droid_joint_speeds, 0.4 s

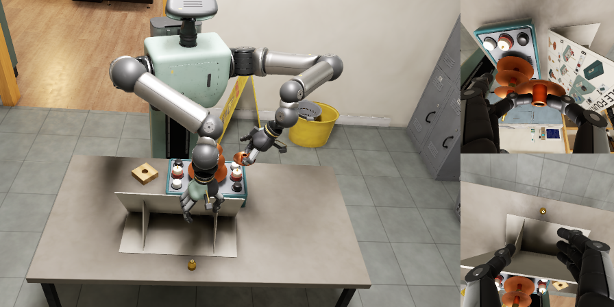R joints 123 11 -131 75 -66 40 -115, 624 -124 261, -1 0 -100, -8 -100 0, 69, tips 0 -46 145, 23 41 147, 0 40 147, -23 41 147. L joints 110 44 -97 110 -70 38 -46, 449 96 285, -24 -43 -87, 86 -51 1, 18, tips 0 22 129, 23 -78 144, 0 -14 131, -23 -89 140. Torso joints 686. Base. Camera 1428 -445 1245, -68 34 -65, 37 93 9

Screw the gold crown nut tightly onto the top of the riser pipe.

[-0.58, 0.08, 0.09, -0.22, 0.09, -0.45, -0.15, 0.49, 0.000, 0.003, 0.000, 0.000, -0.003, 0.000, 0.000, 0.002, 0.000, 0.000, -0.002, 0.000, 0.17, -0.18, 0.27, 0.48, 0.12, 0.24, 0.33, 0.97, 0.000, 0.000, 0.000, 0.000, 0.000, 0.000, 0.000, 0.000, 0.000, 0.000, 0.000, 0.000, -0.002, 0.000, 0.000, 0.000]
